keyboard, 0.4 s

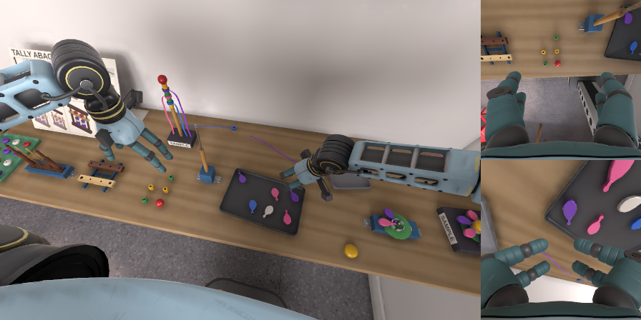R 182 574 330, -11 95 28, -93 0 -37, 30, tips 19 -23 109, 19 23 109, -19 23 109, -19 -23 109. L -240 402 292, 0 100 0, 97 0 -24, 112, tips 19 66 131, 19 -66 131, -19 -66 131, -19 66 131. Base. Camera 645, 0 82 57, 100 0 0

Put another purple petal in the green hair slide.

R> a94 f11 w27 q1
